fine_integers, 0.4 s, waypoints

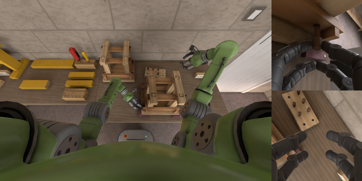R 582 -340 291, 50 25 -83, 76 -58 28, 30, tips 18 -23 147, 18 23 147, -18 23 147, -18 -23 147. L 340 -22 51, -53 -65 -53, -71 0 71, 10, tips 18 13 146, 18 -13 146, -18 -6 144, -18 5 143. Base. Head 0 63. Camera 96 -1 812, 45 0 -89, 0 -100 0
58175,-34004,29055,26237,14251,9122,2969,1843,-2269,14650,1842,2300,14667,-1842,2285,14674,-1842,-2297,14662,34041,-2196,5126,17254,-12583,-640,1005,1809,1281,14560,1842,-1324,14574,-1842,-621,14363,-1842,502,14337,0,0,0,-1,11000

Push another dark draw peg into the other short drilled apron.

58172,-33995,29055,26232,14252,9116,2993,1843,-2328,14647,1842,2290,14672,-1842,2313,14682,-1842,-2327,14670,34042,-3265,5133,17252,-12576,-628,0,1809,109,14012,1842,379,13780,-1842,563,13771,-1842,-565,13833,0,-23,-1,-3,10999
